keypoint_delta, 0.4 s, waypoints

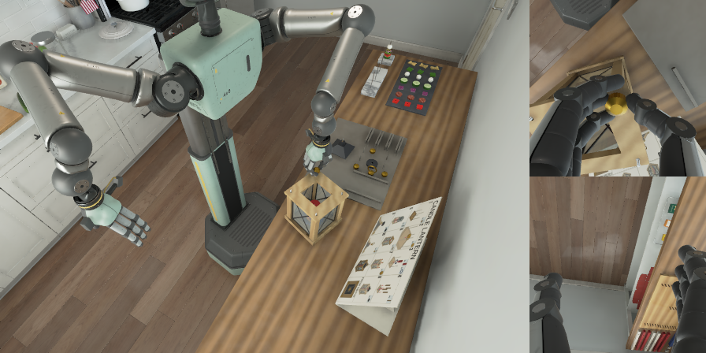R -449 765 414, 0 100 0, 97 -1 -25, 126, tips 0 -75 145, 23 74 147, 0 74 147, -23 74 147. L 141 964 764, -4 100 3, 95 2 32, 18, tips 0 18 145, 23 -2 145, 0 -18 147, -23 -9 146. Base. Camera 1188, -5 80 60, 100 6 0

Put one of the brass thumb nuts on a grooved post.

R501500500499500500499500500m500500500r500500500 L501501494494499479529500531t500492497i500500500m500507498r500505498 B500500500
